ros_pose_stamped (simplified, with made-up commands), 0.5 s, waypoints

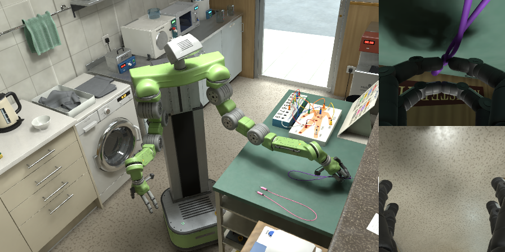R 396 -342 818, -2 3 -100, 87 48 0, 126, tips 18 -74 147, 18 74 147, -18 74 147, -18 -74 147. L 626 659 850, 23 68 -69, -95 31 -1, 6, tips 18 15 132, 18 -7 131, -18 -5 132, -18 5 132. Base. Camera 1642 -339 2111, -80 18 -57, 28 96 -9
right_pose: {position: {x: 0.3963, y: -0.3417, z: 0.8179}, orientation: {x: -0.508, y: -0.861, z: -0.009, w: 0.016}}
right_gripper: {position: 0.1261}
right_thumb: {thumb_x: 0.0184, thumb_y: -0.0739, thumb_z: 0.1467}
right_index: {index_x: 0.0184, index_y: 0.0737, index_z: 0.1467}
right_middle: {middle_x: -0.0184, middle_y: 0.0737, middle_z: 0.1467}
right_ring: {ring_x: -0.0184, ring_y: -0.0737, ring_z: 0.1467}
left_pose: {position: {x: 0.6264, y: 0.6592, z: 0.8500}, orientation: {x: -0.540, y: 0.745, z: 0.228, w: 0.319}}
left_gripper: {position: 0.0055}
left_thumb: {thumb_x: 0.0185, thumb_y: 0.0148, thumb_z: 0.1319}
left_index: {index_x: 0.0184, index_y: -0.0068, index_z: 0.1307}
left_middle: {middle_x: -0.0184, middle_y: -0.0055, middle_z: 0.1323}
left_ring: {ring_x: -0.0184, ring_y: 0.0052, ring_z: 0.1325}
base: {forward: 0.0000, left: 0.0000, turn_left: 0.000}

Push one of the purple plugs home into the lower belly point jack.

right_pose: {position: {x: 0.3966, y: -0.3419, z: 0.8175}, orientation: {x: -0.508, y: -0.861, z: -0.009, w: 0.016}}
right_thumb: {thumb_x: 0.0184, thumb_y: -0.0738, thumb_z: 0.1467}
right_index: {index_x: 0.0184, index_y: 0.0736, index_z: 0.1467}
right_middle: {middle_x: -0.0184, middle_y: 0.0736, middle_z: 0.1467}
right_ring: {ring_x: -0.0184, ring_y: -0.0736, ring_z: 0.1467}
left_pose: {position: {x: 0.6262, y: 0.6597, z: 0.8535}, orientation: {x: -0.541, y: 0.747, z: 0.225, w: 0.315}}
left_gripper: {position: 0.0000}
left_thumb: {thumb_x: 0.0181, thumb_y: 0.0077, thumb_z: 0.1276}
left_index: {index_x: 0.0184, index_y: 0.0012, index_z: 0.1263}
left_middle: {middle_x: -0.0184, middle_y: 0.0065, middle_z: 0.1252}
left_ring: {ring_x: -0.0184, ring_y: -0.0068, ring_z: 0.1253}
